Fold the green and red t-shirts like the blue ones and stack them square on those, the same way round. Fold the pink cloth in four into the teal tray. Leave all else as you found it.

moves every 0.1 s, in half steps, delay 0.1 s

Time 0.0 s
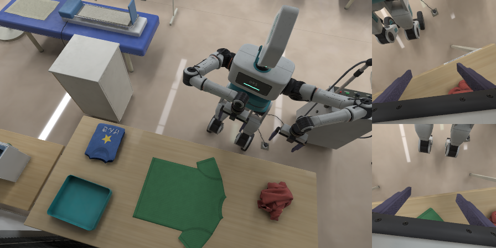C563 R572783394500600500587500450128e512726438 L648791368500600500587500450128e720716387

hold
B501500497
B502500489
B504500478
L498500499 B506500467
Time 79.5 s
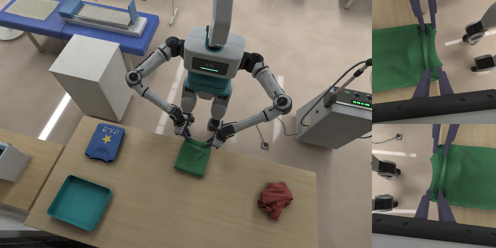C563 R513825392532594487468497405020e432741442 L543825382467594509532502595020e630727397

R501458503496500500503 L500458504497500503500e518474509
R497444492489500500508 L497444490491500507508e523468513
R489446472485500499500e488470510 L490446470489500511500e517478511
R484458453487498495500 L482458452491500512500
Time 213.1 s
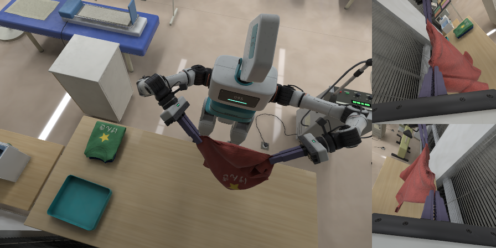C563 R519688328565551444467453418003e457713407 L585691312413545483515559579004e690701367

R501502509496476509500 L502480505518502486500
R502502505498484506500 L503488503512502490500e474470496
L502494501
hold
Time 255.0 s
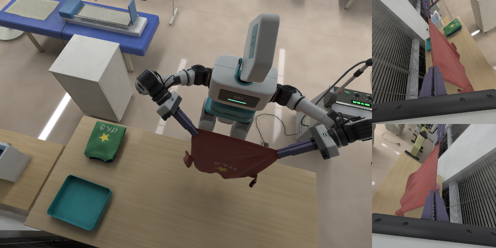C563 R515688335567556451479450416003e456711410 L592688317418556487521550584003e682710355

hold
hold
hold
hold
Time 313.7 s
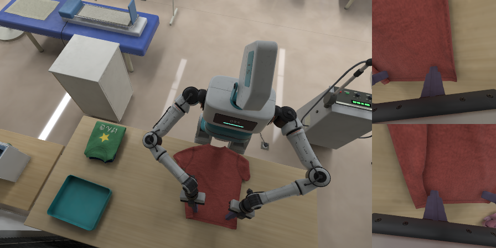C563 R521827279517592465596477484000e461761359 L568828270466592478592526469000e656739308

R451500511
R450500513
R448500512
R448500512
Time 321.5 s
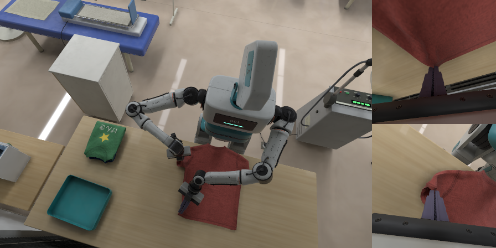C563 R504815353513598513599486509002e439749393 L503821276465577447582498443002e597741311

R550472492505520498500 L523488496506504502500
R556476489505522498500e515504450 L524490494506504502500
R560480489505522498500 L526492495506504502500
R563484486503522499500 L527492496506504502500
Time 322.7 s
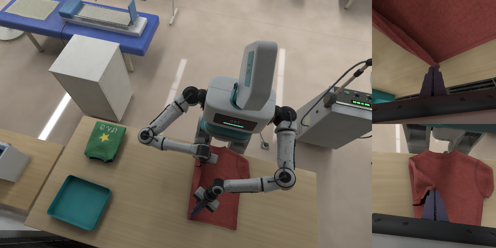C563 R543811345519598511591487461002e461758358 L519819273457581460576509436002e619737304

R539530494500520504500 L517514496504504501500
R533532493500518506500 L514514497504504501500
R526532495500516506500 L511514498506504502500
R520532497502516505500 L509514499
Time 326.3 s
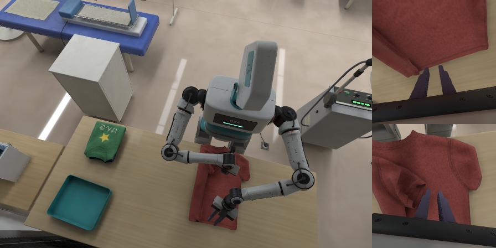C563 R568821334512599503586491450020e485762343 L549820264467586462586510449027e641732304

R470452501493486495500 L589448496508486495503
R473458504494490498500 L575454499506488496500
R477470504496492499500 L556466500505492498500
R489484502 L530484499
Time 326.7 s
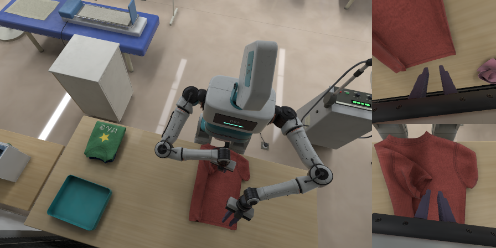C563 R562812334515599499590486459020e478758345 L566809263473589463590510458030e655726308

R496496500 L509496499
hold
L500500500
R499500502500500500497 L501500503501500498496
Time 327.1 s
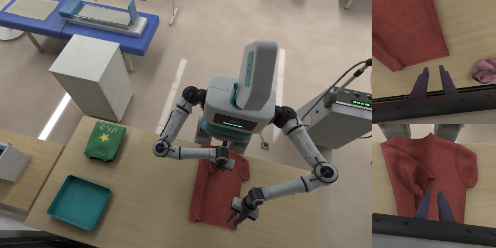C563 R561811335515599499591486460020e477757345 L569808263474589464591510459030e655725308

R489500506502500494500 L503500520506500500500
R476502512502498490500 L504498545512502502487
R464504522502496484495 L505496571518506505500e528494511
R456506530502496477491 L504498589525508507493e527492513
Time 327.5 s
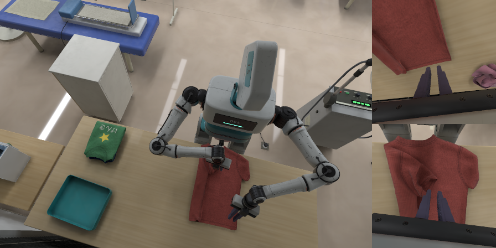C563 R556811337522598500590480461012e468759352 L570808272472592472590515458017e659724309

R454508531503496475500 L499498596528508506500e524496511
R454508530505496476494 L495500597528508506490
R460506527504496478500 L493498596528508506500
R463508529502494477500 L491500595529506507500
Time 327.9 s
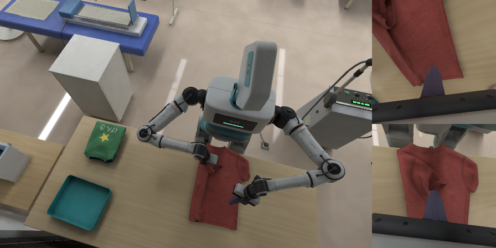C563 R546813344539592503586465463000e451761371 L569807293466594492586528457000e664725312

R468512528502496479500 L486502593529504507500
R468514528502498484500 L479504593528504506500
R468516528501498487500 L472510594528502506500e488512493
R468518526501498487500 L464514593527500508500
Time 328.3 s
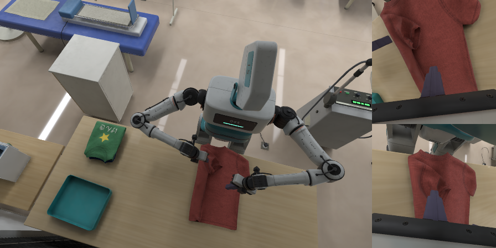C563 R539816350551586505581454465000e442758389 L565808314461591512583541462000e664728311

R473518526501498487500 L459516589528500506500
R478518524502498488500 L458518587528500506500
R485520518502498490500 L457518578525500507500
R489520511502498490500 L455518573521500506500
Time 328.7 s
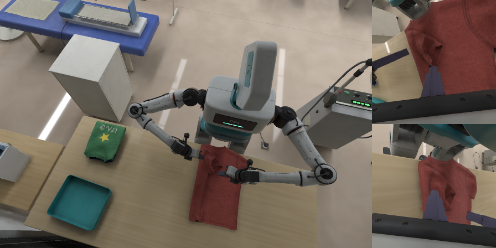C563 R534820355559581506577447466000e439755400 L556812333457585530581551471000e657735308

R493518506500498494500 L453520566516500502500
R495518502 L451524560513500501500
R499518502 L452524552510498502500e442520489
R499516502 L458526544508498501500
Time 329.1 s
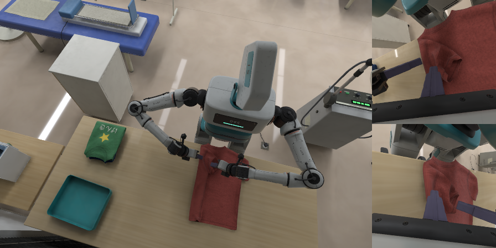C563 R533824356561579507576444466000e439756403 L545817346455581538580555477000e646740305

R497516501 L473528530506500500500
R499514502 L487528517504500500500
R502512501 L495528507
R500510500 L499526504
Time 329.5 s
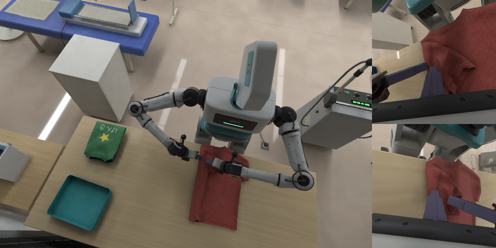C563 R533827356561579507576444466000e439757403 L541823350456580541581555480000e640745305

R498506499 L505518498
L514508491
L530502484
L543500476
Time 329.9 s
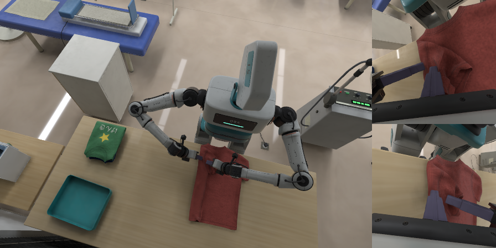C563 R533827356561579507576444466000e439757403 L544826349456580541581555480000e644746306

L550500470
L550500470
L547502473
L542502473
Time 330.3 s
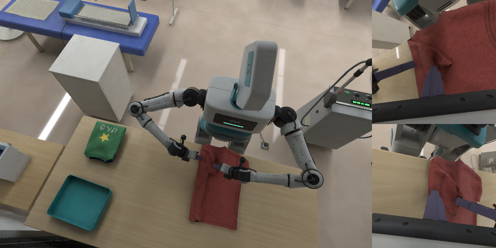C563 R533827356561579507576444466000e439757403 L556826342455580541581556480000e656746309

L539500472
L537500471
L539500472e533494515
L540500473e533490515
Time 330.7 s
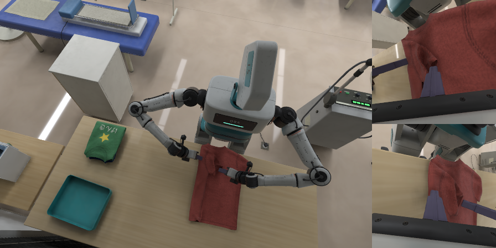C563 R533827356561579507576445466000e439757403 L564826336455580541581556480000e664745312

R500496500 L546494475499500497500e537484516
R501486498 L552486477496502494510
R498464495497500503500 L559470480494502487507
R497446492495498509510 L562456483492502482514
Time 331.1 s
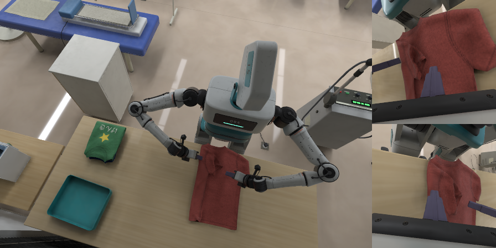C563 R532824355560580506577445467000e439755403 L575822331460583539583551478000e672740316

R495446479490494515500 L563458488491500479500
R494456461483492521517 L562468496492496477521
R494462442482492525500 L561478504494494476500
R494466431482492525520 L558486510494494476526
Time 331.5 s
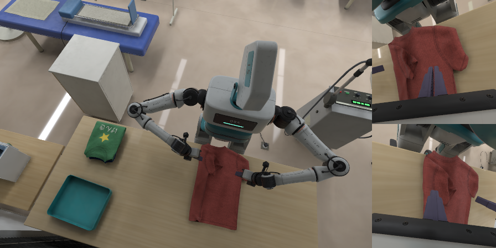C563 R531813348547588500586454477016e440754394 L588815330473590533591536477025e678733320

R495476436484494520500 L547492512496496481500e509480510
R496484449488496515500e515496450 L532496510497498486500e505482504
R498492471 L517498506
hold
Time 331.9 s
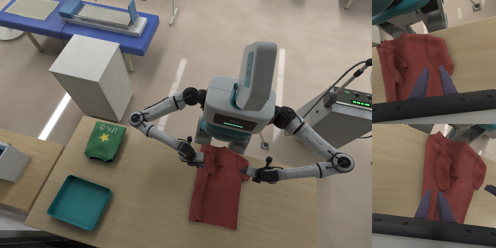C563 R530809337537593493591462483020e443754383 L596813332482594530594525478030e680729322

R500502500500500500500
R500500500
R501500496 L500500500
R503496480495498502500 L504500501501498498500
R506492457491498507503 L507500505
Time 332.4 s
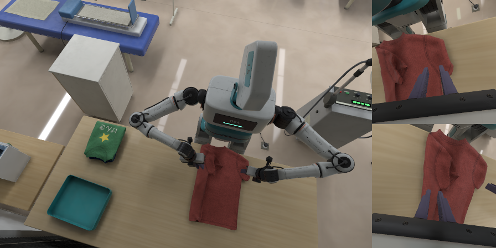C563 R530809336537593493591463483020e444754381 L596813332482594530594525478030e680729322

R512490430486496509500 L510500506500498496500
R518490413482494512506 L513502505500496496500
R521492407480494514500 L512502507500496496500
R524492409480494514500 L514502508500496496503
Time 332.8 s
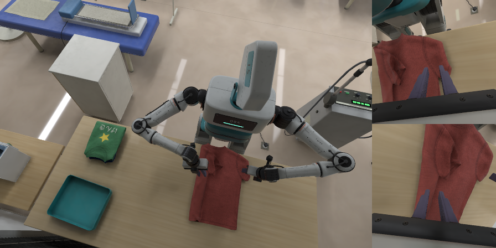C563 R534807317529594482595469492026e451755368 L599814334484594529596522481030e681729323

R529494413480494514500 L512502507500494496500
R532496416478494513504 L512502507500494496504
R536496422478494513500 L512502507500496494500
R539498425478494513500 L510502506500496494500
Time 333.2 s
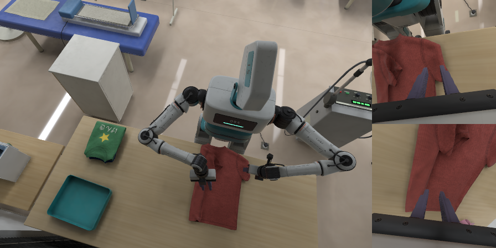C563 R540806301521593471597477499030e462755355 L601814335486595528597519484034e683729324

R545500427478496513500 L510502506500496496500
R552504432478496513500 L510502506501496496500
R560508433479498511500 L510502508502496494500
R567516431479498509500 L510504508500496494500
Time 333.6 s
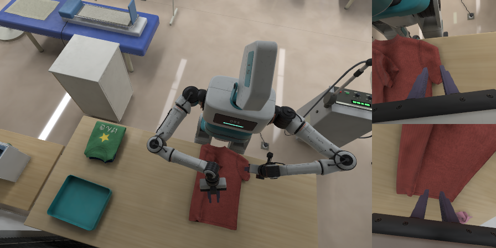C563 R551806286513589457599488506030e476754345 L604815336489595528598515488034e683729324

R571522431479498511500 L510506508500496496500
R574524436479498511500 L510508506500496496500
R570526446479498509500 L509508505500496494500
R561530453479498509500 L506508507
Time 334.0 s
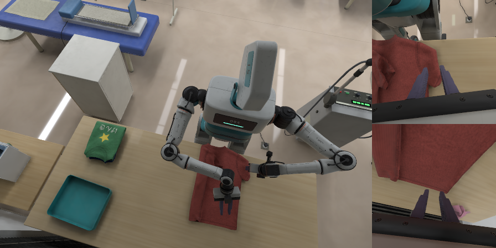C563 R566811271507583444600497508030e495756338 L606816338492596528599511491034e683729324

R550530464484498509500 L502510505501498496500
R542530473486498508500 L502512505
R533532481 L501516503501498498500
R525532486495500502500 L499520504
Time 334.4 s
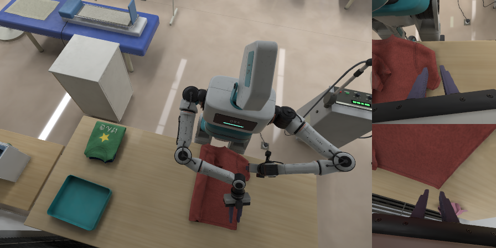C563 R577817264502576435599505509030e507758336 L607818339494596529599509492034e682731323

R516528491 L499520504
R510520497497500501500 L499514502
R504510500
L498502499
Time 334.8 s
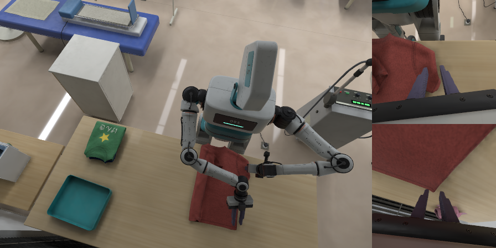C563 R580823262501575434599506509030e511760337 L606822340494596529599508493034e681732323

hold
L500500500
hold
R500504500 L500502500
R499506497 L500506500
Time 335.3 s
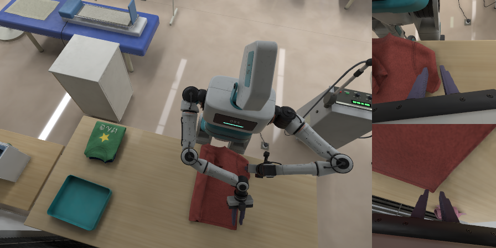C563 R580823262501575434599506509030e511760337 L606822340494596529599508493034e681732322

R499510497 L497512501
R499512497 L497514501
R499512497 L497514501
R499512497 L499514502e495502496
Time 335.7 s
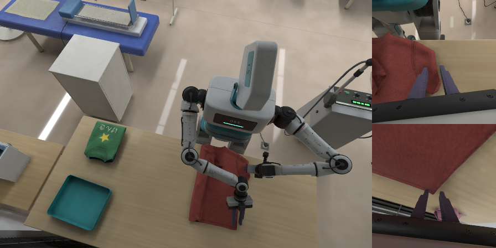C563 R580825261501575434599506509030e512761337 L606825340494596529599508493034e680733322

R497512497 L499516502e491502495
R497512497 L497514501e491504495
R499510497 L497512501
R500508500500500500496 L499508502498500499493
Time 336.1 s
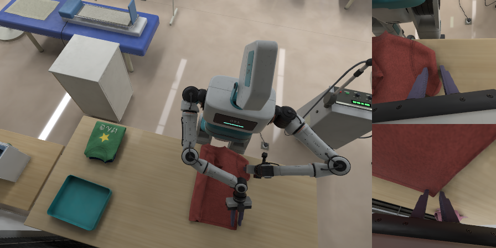C563 R579828261501575434599506509030e512762338 L605828340494596529599508493034e679734321

R498504499 L497504501
R494502500500500500489 L496502500500500500487
R492502499 L494500500
R494504500502500501492 L494500500500500500490
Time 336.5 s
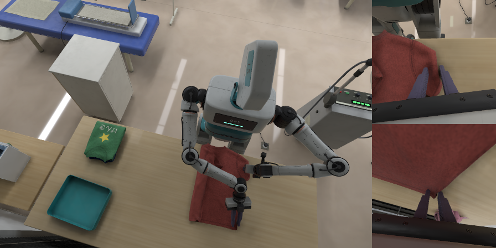C563 R579828261501575434599506509019e512762338 L605829340494596528599508493021e678734320

R492504499 L494500500500500500490
R492504499500500500497 L494500500500500500496
R490504498 L494500500
R492504499502500501495 L494500500500500500495
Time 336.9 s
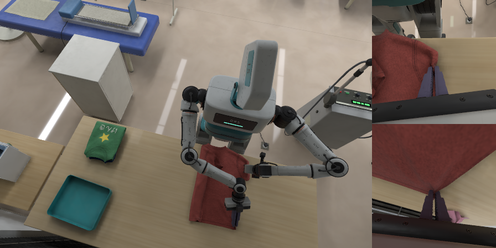C563 R577828260501575433599507509006e510762338 L603828340494596528599508493006e676735319

R492504499 L494500500
R492504499 L496502500
L497502501
R496504500
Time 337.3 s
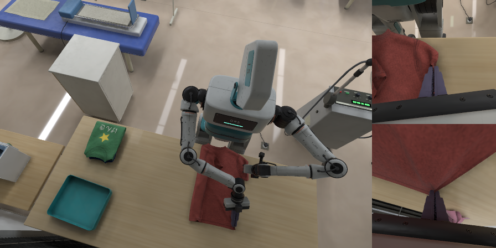C563 R576828260501575434599507509003e510762338 L602829340494596528599508493003e675735318

hold
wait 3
R496494500501500498500 L498488499501500503500
R496486500 L497476501501502503500
R496482499503498497500 L496472500500502504500
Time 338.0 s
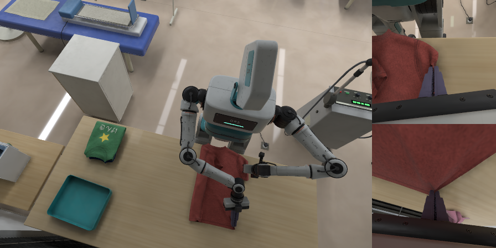C563 R576827260502575434599506509003e508761338 L602827340493596528599509493003e676734319

R497484501503496497500 L493470502
R494484500503496497500 L489468502500502504500
R491484501501498496500 L481466504500502504500
R490482503501496496500 L477466504500502504500
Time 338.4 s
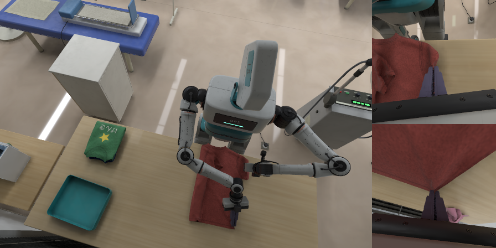C563 R575823260505577436599504512003e505759337 L600820341491595528599512491003e677731319

R486484503503496497500 L472466506500502504500e481480488
R482486502504496495500 L465468508500502504500
R481488504504496495500 L459472508500504504500
R480488503504496495500 L451474509
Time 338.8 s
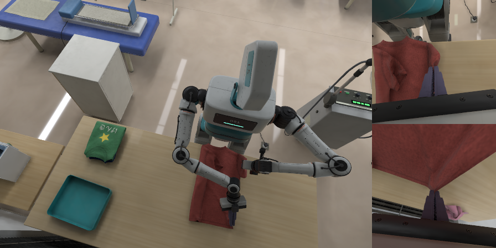C563 R571820261510578438599500515003e498757337 L592812342488595529598515489003e672728316

R477488504504496495500 L447478510501502503500
R473492504503496497500 L444484511501504503500
R473496504504496495500 L444490513
R474498505504494495500 L442496512499504502500
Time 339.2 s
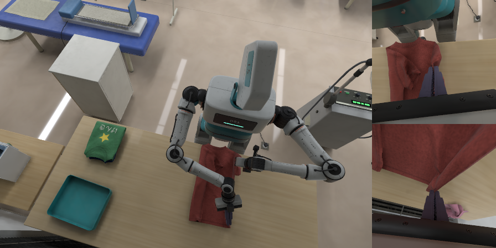C563 R566818262513579440598497518003e491756339 L582808345488595529598516487003e659726309

R473500504504494495500 L441502509498506499500e424494475
R474504505504496495500 L443508510e422496481
R474508505502496494500 L446514512499504497500
R479510505502496494500 L453520510499506497500
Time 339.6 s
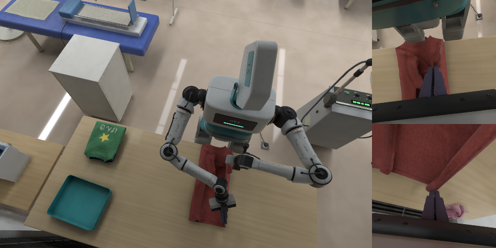C563 R560818263518580443598493521003e483756341 L569809347491595529598515484003e643726305

R481512505504496495500 L459524508499506497500
R483514504504496495500 L463526507500504496500
R486514503503496497500 L468528505498504495500
R489514502503496497500 L474530505498506495500
